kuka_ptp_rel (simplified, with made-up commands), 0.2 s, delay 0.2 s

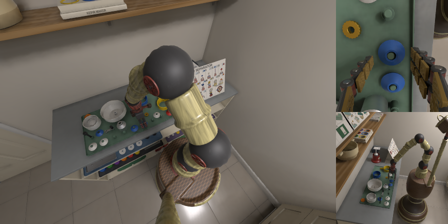R joints -5 -5 39 111 0 35 -71, 444 37 63, 0 0 -100, -97 25 0, 69. Torso joints 143. Base. Camera 27 147 820, 40 -35 -85, -66 -75 0

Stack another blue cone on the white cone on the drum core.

PTP_REL {A1 0.19, A2 0.83, A3 0.63, A4 -0.25, A5 0.00, A6 -1.20, A7 -0.20}
